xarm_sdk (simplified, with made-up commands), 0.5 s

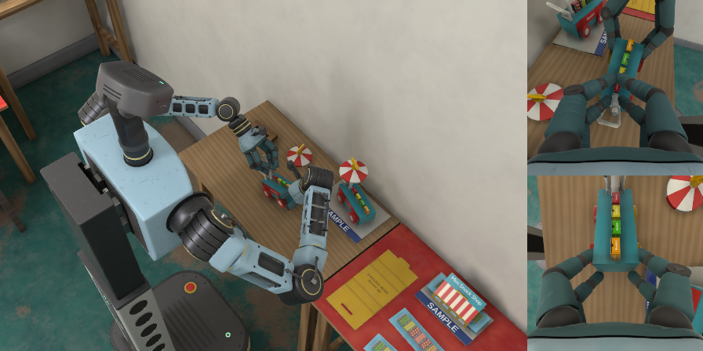R 447 -107 78, 1 44 -90, 100 -2 0, 49, tips 19 -31 130, 19 34 131, -19 27 131, -19 -25 130. L 454 12 101, 12 -78 -61, -97 -22 10, 0, tips 19 7 130, 19 -6 130, -19 -11 131, -19 11 131. Base. Camera -230 -840 1578, 35 46 -81, 78 -63 -2
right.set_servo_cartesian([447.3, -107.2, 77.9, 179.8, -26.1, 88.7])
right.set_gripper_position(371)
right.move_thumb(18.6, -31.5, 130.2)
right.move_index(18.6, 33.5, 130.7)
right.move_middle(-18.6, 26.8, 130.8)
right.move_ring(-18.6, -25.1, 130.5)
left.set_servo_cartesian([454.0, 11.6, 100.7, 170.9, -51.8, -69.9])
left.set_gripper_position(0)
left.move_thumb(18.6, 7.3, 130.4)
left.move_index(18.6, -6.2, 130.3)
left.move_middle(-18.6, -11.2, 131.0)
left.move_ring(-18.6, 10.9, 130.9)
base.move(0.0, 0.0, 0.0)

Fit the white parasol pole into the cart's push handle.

right.set_servo_cartesian([447.1, -107.1, 78.2, 179.8, -26.1, 88.7])
right.set_gripper_position(258)
right.move_thumb(18.6, -0.3, 119.6)
right.move_index(18.6, -13.6, 108.6)
right.move_middle(-18.6, -13.5, 109.3)
right.move_ring(-18.6, 13.5, 109.1)
left.set_servo_cartesian([454.5, 24.3, 121.6, 170.9, -51.8, -69.8])
left.set_gripper_position(128)
left.move_thumb(18.6, 18.7, 131.4)
left.move_index(18.6, -18.3, 131.3)
left.move_middle(-18.6, -18.2, 131.1)
left.move_ring(-18.6, 19.0, 130.9)
